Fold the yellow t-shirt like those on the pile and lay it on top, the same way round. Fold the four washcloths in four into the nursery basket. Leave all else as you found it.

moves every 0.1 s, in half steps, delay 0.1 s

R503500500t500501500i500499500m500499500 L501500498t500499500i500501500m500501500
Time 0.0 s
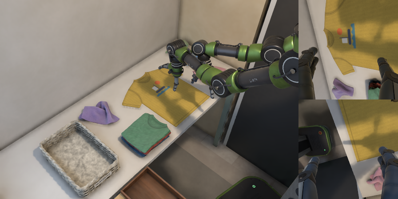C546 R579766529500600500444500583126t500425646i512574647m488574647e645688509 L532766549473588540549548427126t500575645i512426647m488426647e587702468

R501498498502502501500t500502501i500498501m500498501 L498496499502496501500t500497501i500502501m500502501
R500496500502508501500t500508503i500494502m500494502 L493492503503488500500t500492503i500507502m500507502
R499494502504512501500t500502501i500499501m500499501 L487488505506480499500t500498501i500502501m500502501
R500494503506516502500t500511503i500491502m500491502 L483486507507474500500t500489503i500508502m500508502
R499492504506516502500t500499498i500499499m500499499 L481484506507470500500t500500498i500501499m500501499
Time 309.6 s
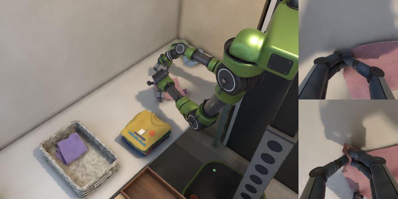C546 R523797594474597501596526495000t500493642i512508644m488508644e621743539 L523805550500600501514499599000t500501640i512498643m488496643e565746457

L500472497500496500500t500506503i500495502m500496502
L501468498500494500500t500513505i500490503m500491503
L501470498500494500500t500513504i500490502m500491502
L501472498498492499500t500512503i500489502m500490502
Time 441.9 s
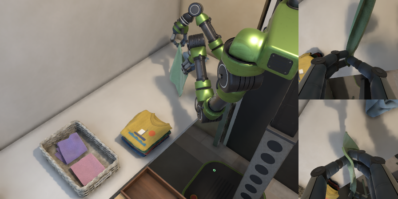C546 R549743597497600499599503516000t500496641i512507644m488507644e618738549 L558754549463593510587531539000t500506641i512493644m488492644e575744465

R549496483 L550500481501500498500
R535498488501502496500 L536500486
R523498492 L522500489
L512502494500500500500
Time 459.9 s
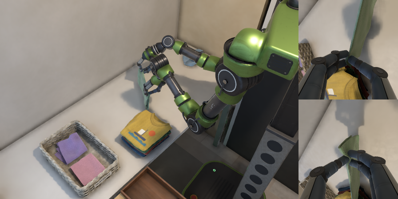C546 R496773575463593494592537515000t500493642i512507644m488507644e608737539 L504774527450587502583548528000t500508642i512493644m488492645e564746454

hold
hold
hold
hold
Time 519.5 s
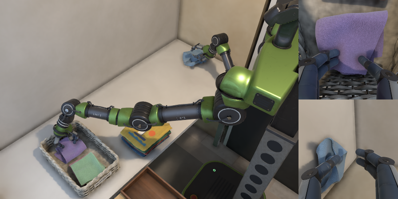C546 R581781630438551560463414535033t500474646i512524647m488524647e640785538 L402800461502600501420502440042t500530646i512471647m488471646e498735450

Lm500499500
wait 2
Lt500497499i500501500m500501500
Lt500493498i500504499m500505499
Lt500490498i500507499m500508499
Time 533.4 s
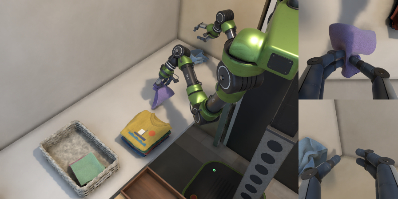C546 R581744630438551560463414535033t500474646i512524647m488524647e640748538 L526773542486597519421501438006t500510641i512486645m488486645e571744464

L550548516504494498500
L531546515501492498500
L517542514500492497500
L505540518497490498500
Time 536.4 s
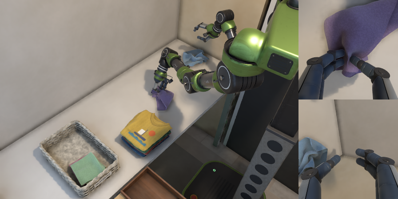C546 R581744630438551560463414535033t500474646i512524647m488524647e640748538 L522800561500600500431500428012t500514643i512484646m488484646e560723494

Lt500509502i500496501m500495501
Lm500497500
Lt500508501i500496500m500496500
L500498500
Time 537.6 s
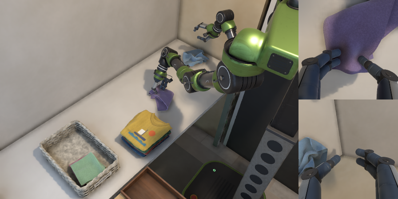C546 R581744630438551560463414535033t500474646i512524647m488524647e640748538 L521800561500600500431500428035t500528645i512477647m488476646e560722494

Lt500492498i500507498
Lt500497500i500503500m500503500
Lt500501501
hold
L500500497t500501501i500500501m500500501
Lt500502501i500499501m500499501
hold
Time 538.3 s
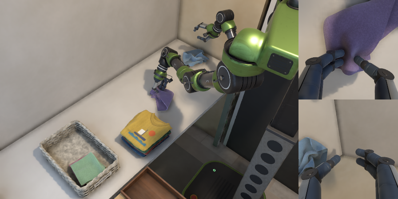C546 R581744630438551560463414535033t500474646i512524647m488524647e640748538 L521800561500600500431500428021t500521644i512483646m488482646e560722495

hold
L500492497
L497484500
L495474504t500502500i500498500m500498500
L494464505t500504500i500494500m500494500
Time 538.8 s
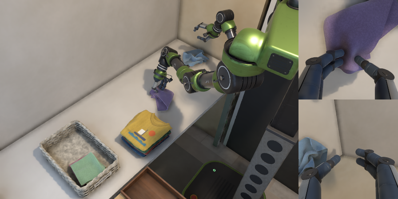C546 R581744630438551560463414535033t500474646i512524647m488524647e640748538 L521799562500600500431500428023t500522645i512483646m488482646e560723494

L493458507t500505500i500492500m500492500
L493456507m500494500
L492462504i500495500m500495500
L495470504
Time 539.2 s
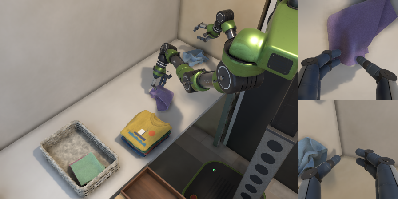C546 R581744630438551560463414535033t500474646i512524647m488524647e640748538 L520793563500600500431500428035t500527645i512475646m488475646e559722494

L497482500
hold
hold
Lt500501501
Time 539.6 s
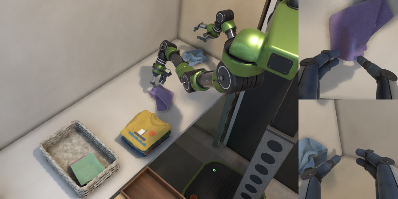C546 R581744630438551560463414535033t500474646i512524647m488524647e640748538 L519790563500600500431500428037t500527645i512473646m488473646e559722495

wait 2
L497504500502500501500
L494510501503500502500
L490518503508500506500
L487526505511500508500
L485534507513500509500
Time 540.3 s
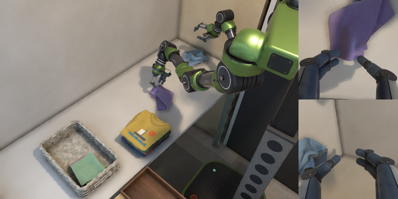C546 R581744630438551560463414535033t500474646i512524647m488524647e640748538 L518791564499600502431500428038t500528646i512473646m488473646e559722495

L484536508514500512500
L487536505512500511500
L489534505
L493530503507500505500
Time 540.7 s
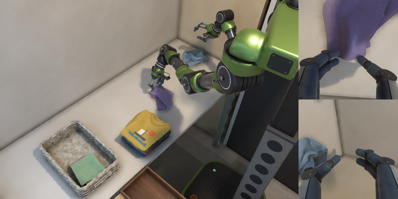C546 R581744630438551560463414535033t500474646i512524647m488524647e640748538 L516796565493599508431501428038t500528646i512473646m488473646e559724493

L497524500
L500522500
L501520498
L501518498
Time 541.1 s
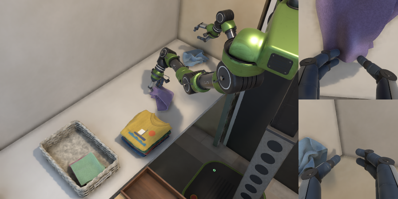C546 R581744630438551560463414535033t500474646i512524647m488524647e640748538 L515800566491599511431502428038t500528646i512473646m488473646e559723493

L501516498
L501512498
L501510498
hold
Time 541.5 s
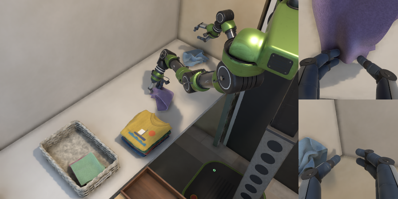C546 R581744630438551560463414535033t500474646i512524647m488524647e640748538 L515803566491599511431502428038t500528646i512473646m488473646e559722494

Li500499501
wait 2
Lt500499499i500500501m500501500
Lt500497499i500502500m500502500
Lt500493498i500505499m500505499
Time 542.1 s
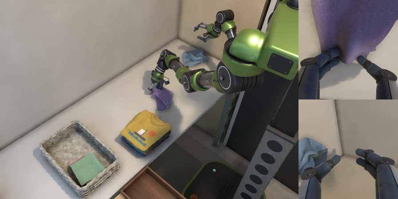C546 R581744630438551560463414535033t500474646i512524647m488524647e640748538 L515803566491599511431502428037t500528645i512474647m488473646e559722495

Lt500489497i500508497m500508498
Li500508498
Lt500489497i500509498m500508498
Lt500494499i500506499m500505499
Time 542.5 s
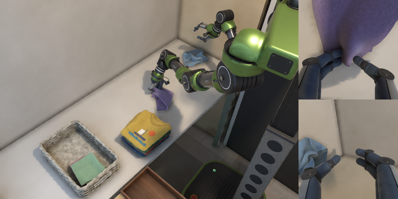C546 R581744630438551560463414535033t500474646i512524647m488524647e640748538 L515803566491599511431502428021t500518643i512480645m488480645e559722495

Lt500494499i500507499m500506499
Lt500497500i500505499m500503500
Lt500495499i500506499m500504500
Lt500496500i500505499
Lt500493498i500508498m500506498
Lt500493498m500506498
Lt500488495i500512496m500510497
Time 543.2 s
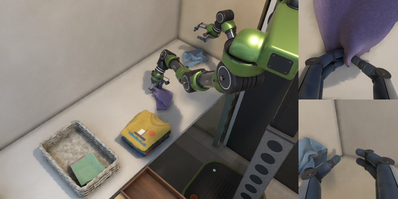C546 R581744630438551560463414535033t500474646i512524647m488524647e640748538 L515803566491599511431502428013t500514643i512484645m488485645e559722495

Lt500489496
Lt500483492i500516494m500513495
Li500516494
Lt500478488i500521491m500517492
Lt500478488i500521491m500518492
Lt500477487i500522491m500518492
hold
Lm500518492
Li500522490
hold
Lt500476487
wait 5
L501496496
L503488495502498501500
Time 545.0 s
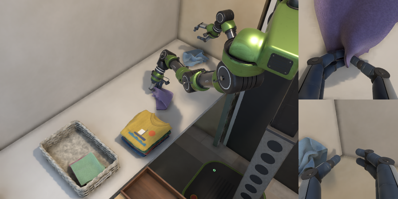C546 R581744630438551560463414535033t500474646i512524647m488524647e640748538 L515803566491599511431502428007t500511642i512486645m488488644e559722495

L505476493504498501500
L507464493
L510452492507498500500
L511444491507498500500
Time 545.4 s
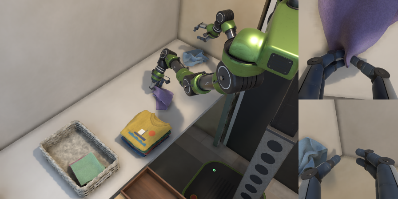C546 R581744630438551560463414535033t500474646i512524647m488524647e640748538 L516800565491599512432503427007t500511642i512486645m488488644e560725492

L515438489507496500500
L516434487509496501500
L516432487509496501500
L516434487512496501500
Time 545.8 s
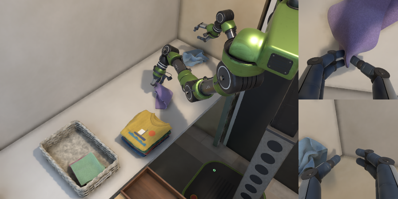C546 R581744630438551560463414535033t500474646i512524647m488524647e640748538 L518790564490598517433506426007t500511642i512486645m488488644e562730487

L516436487513496499500
L520438489514494500500
L522436489519494501500m500519491
L527432490523492502500
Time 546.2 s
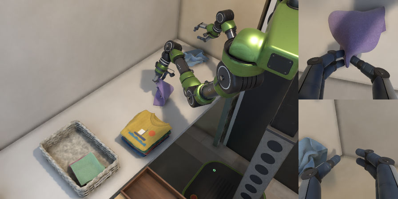C546 R581744630438551560463414535033t500474646i512524647m488524647e640748538 L520780563490597523435511425007t500511642i512486645m488488644e564734482

L531430487529490501500
L534428490533490501500
L537428489536488501500
L539428490538488502500
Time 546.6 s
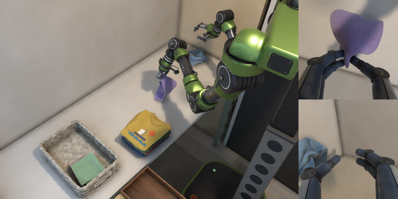C546 R581744630438551560463414535033t500474646i512524647m488524647e640748538 L525770562487592537438522425007t500510642i512486645m488488645e567738476

L539428490539488500500
L539430490539490500500
L537436489536490501500
L536442491533490501500m500520491
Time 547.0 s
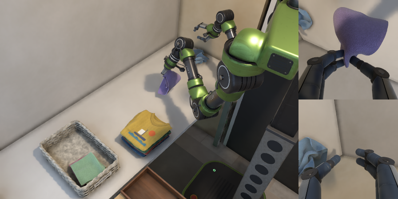C546 R581744630438551560463414535033t500474646i512524647m488524647e640748538 L530759561484583554442536427006t500510642i512485646m488487645e570742469

L532450493530490502500
L526458494526492501500i500523489
L520468497522494501500
L515478496516496499500
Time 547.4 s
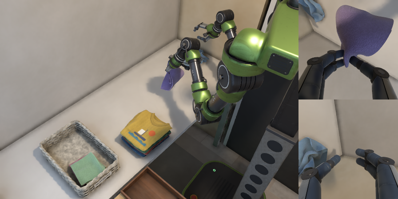C546 R581744630438551560463414535033t500474646i512524647m488524647e640748538 L535751561480573565445546431006t500509642i512485646m488487645e573744464

L510486497510498500500
hold
hold
hold
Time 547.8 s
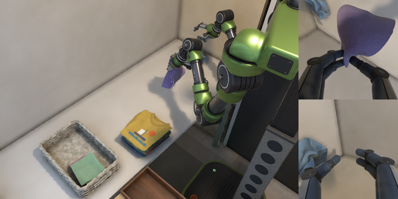C546 R581744630438551560463414535033t500474646i512524647m488524647e640748538 L536748561479570569446550433006t500509641i512485646m488487645e573745462

hold
hold
hold
hold
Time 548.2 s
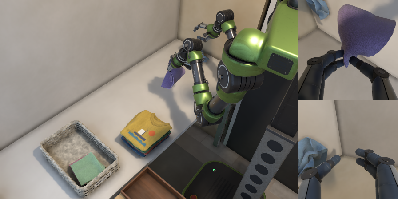C546 R581744630438551560463414535033t500474646i512524647m488524647e640748538 L536748561479570569446550433006t500509641i512485646m488487645e574745462

hold
L494502498
L487506498498502499500
L475512497494504498500
L465518495491506499500
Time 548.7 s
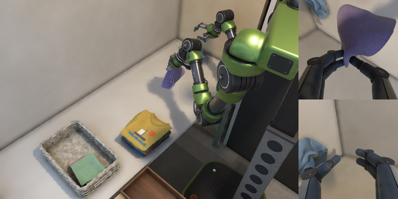C546 R581744630438551560463414535033t500474646i512524647m488524647e640748538 L535749561480570568446550433006t500509641i512485646m488487645e573745462

L455524495486508500500
L447528495486508500500
L446532494483510500500
L449534493483510500500
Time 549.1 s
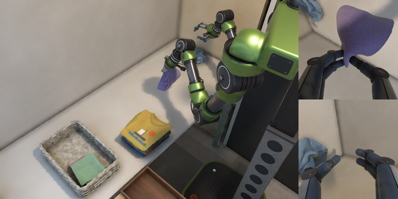C546 R581744630438551560463414535033t500474646i512524647m488524647e640748538 L528753560483575564443546432006t500509641i512485646m488487645e571744464

L457536495482510502500
L471536497483508500500
L484538498484508501500
L498538503484506501500
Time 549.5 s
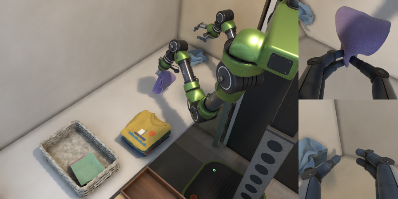C546 R581744630438551560463414535033t500474646i512524647m488524647e640748538 L522758560486581558439539431006t500509642i512485646m488488645e568743466

L510540507485506504500
L521542512485506504500
L528544515484506506500
L535546517484506506500
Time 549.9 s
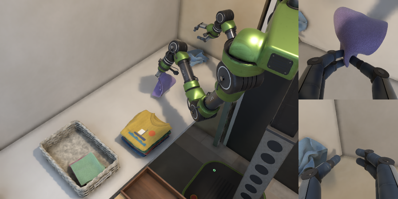C546 R581744630438551560463414535033t500474646i512524647m488524647e640748538 L523765561487585551437533430006t500510642i512485646m488488645e568742468

L538548519485506504500
L539548520485504504500
L539546520485504504500
L538544519486504502500
